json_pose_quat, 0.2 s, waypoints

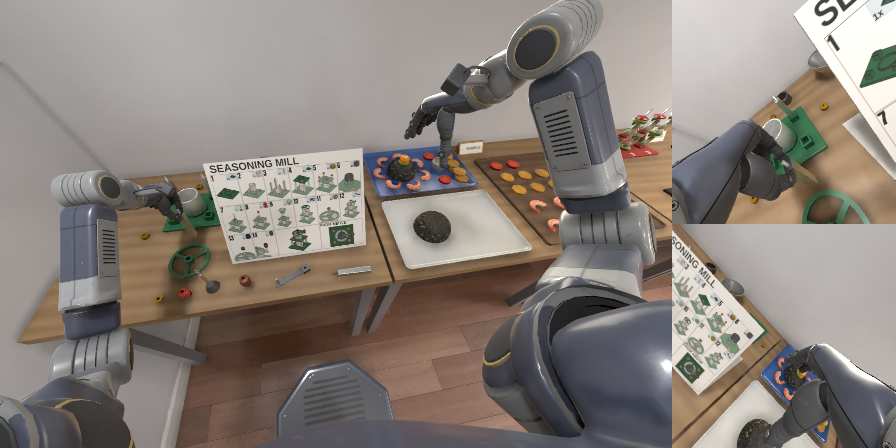R 503 -278 341, 0 0 -100, 97 25 0, 96, tips 15 -12 123, 21 106 124, 4 106 125, -13 107 122, -28 104 102. L 593 361 136, 2 0 -100, -100 0 -2, 3, tips 15 -35 125, 15 -60 126, 6 -45 63, -10 -43 56, -22 -42 51. Base. Camera 108 -13 622, 61 -10 -79, -17 -99 0
{"right": {"position": [0.503, -0.278, 0.341], "rotation": [0.000, -0.613, -0.790, 0.001], "gripper": 0.096, "thumb": [0.015, -0.012, 0.123], "index": [0.021, 0.106, 0.124], "middle": [0.004, 0.106, 0.125], "ring": [-0.013, 0.107, 0.122], "little": [-0.028, 0.104, 0.102]}, "left": {"position": [0.593, 0.361, 0.136], "rotation": [0.008, -0.705, 0.709, -0.006], "gripper": 0.003, "thumb": [0.015, -0.035, 0.125], "index": [0.015, -0.060, 0.126], "middle": [0.006, -0.045, 0.063], "ring": [-0.010, -0.043, 0.056], "little": [-0.022, -0.042, 0.051]}, "base": [0.000, 0.000, 0.000]}

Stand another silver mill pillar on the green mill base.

{"right": {"position": [0.504, -0.278, 0.341]}, "left": {"position": [0.597, 0.360, 0.135], "rotation": [0.004, -0.706, 0.709, -0.008], "gripper": 0.001, "thumb": [0.016, -0.050, 0.120], "index": [0.018, -0.045, 0.121], "ring": [-0.010, -0.042, 0.057]}}
